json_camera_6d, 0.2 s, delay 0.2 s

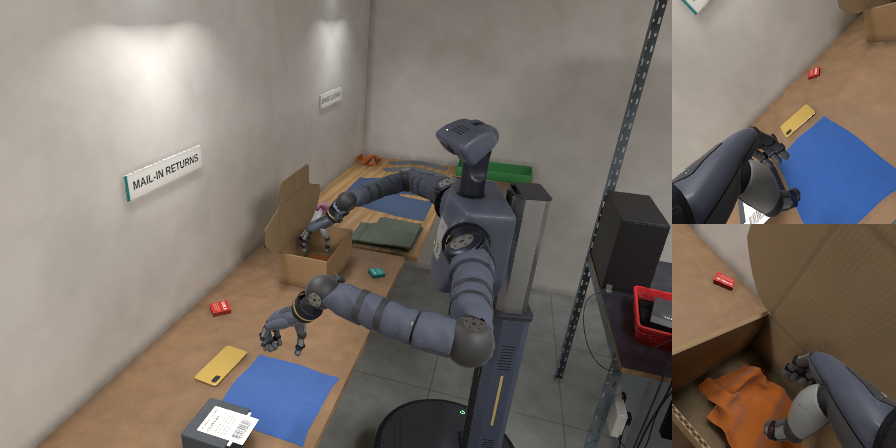R -77 93 1841, -5 91 40, -99 -9 7, 65, tips 15 8 125, 21 88 126, 4 88 125, -12 89 122, -27 88 109. L -116 294 1167, -3 91 41, 87 22 -44, 42, tips 15 -18 125, 21 -75 126, 4 -75 125, -12 -76 122, -28 -77 109. Base. Camera 1742, 3 -91 -41
{"right": {"position": [-0.077, 0.093, 1.841], "rotation": [-0.096, 0.397, -0.913, -0.994, -0.085, 0.068], "gripper": 0.065, "thumb": [0.015, 0.008, 0.125], "index": [0.021, 0.088, 0.126], "middle": [0.004, 0.088, 0.125], "ring": [-0.012, 0.089, 0.122], "little": [-0.027, 0.088, 0.109]}, "left": {"position": [-0.116, 0.294, 1.167], "rotation": [0.494, -0.342, 0.799, 0.869, 0.221, -0.443], "gripper": 0.042, "thumb": [0.015, -0.018, 0.125], "index": [0.021, -0.075, 0.126], "middle": [0.004, -0.075, 0.125], "ring": [-0.012, -0.076, 0.122], "little": [-0.028, -0.077, 0.109]}, "base": [0.000, 0.000, 0.000]}

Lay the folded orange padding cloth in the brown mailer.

{"right": {"position": [-0.079, 0.113, 1.846], "rotation": [-0.242, 0.384, -0.891, -0.969, -0.144, 0.201], "gripper": 0.065, "thumb": [0.015, 0.006, 0.125], "index": [0.021, 0.087, 0.125], "middle": [0.003, 0.088, 0.125], "ring": [-0.012, 0.088, 0.122], "little": [-0.027, 0.090, 0.108]}, "left": {"position": [-0.117, 0.294, 1.167], "rotation": [0.494, -0.342, 0.799, 0.869, 0.221, -0.443], "gripper": 0.042, "thumb": [0.015, -0.018, 0.125], "index": [0.021, -0.075, 0.126], "middle": [0.004, -0.075, 0.125], "ring": [-0.012, -0.076, 0.122], "little": [-0.028, -0.078, 0.109]}, "base": [0.000, 0.000, 0.000]}
